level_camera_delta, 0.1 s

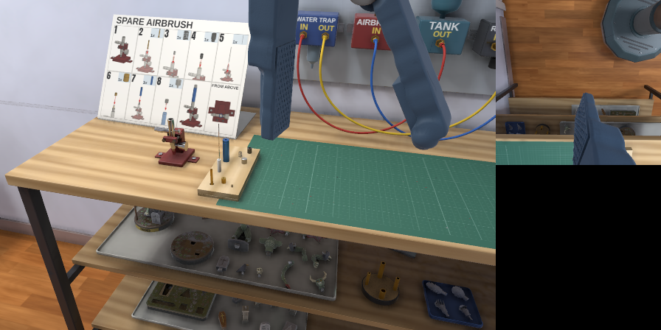R 28 107 257, 0 100 0, -87 0 49, 90. Camera 417, 1 50 87, 100 -1 0

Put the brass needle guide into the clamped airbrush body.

R499483505500500500500
